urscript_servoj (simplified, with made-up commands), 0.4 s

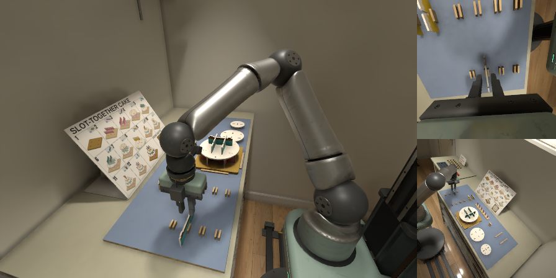R joints 56 40 91 119 -44 69 -32, 432 82 84, 0 0 -100, -100 6 0, 20. Torso joints 421. Base. Camera 275 419 518, 22 -84 -50, -97 -23 -3
servoj([0.9806, 0.7033, 1.5855, 2.0745, -0.7612, 1.2042, -0.5669])
rq_move(209)
set_torso([0.421])
set_base([0.000, 0.000, 0.0000])

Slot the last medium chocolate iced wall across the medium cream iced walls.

servoj([0.9201, 0.7193, 1.5377, 2.0861, -0.7920, 1.1712, -0.5616])
